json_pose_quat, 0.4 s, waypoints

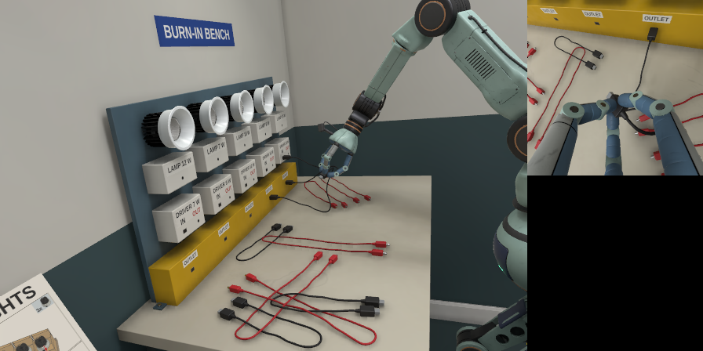R 522 -137 947, 51 38 -77, -11 -86 -49, 9, tips 0 -6 143, 15 5 145, -15 5 145. Base. Camera 194 1047 1298, 41 -87 -27, -91 -39 -13
{"arm": {"position": [0.522, -0.137, 0.947], "rotation": [0.234, -0.934, 0.119, -0.244], "gripper": 0.009, "thumb": [0.000, -0.006, 0.143], "index": [0.015, 0.005, 0.145], "middle": [-0.015, 0.005, 0.145]}, "base": [0.000, 0.000, 0.000]}

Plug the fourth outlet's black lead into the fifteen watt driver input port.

{"arm": {"position": [0.577, -0.138, 0.957], "rotation": [0.268, -0.837, 0.372, -0.298], "gripper": 0.011, "thumb": [0.000, -0.002, 0.141], "index": [-0.018, -0.003, 0.121], "middle": [0.019, -0.004, 0.120]}}
